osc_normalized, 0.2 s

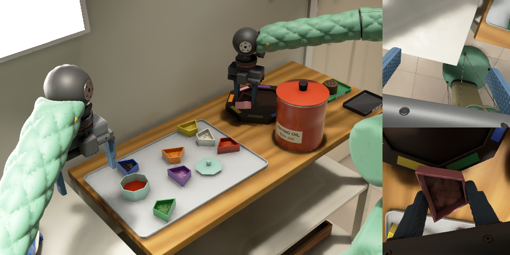R 807 -350 97, -1 0 -100, -92 -39 0, 48. L 584 364 319, 0 0 -100, 0 -100 0, 110. Camera -181 707 982, 64 -52 -57, -66 -75 -5

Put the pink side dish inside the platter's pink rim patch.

[0.203, -0.243, -0.013, 0.004, 0.003, -0.303, 0.24, -0.004, 0.003, 0.001, 0.000, 0.000, 0.000, -1.00]
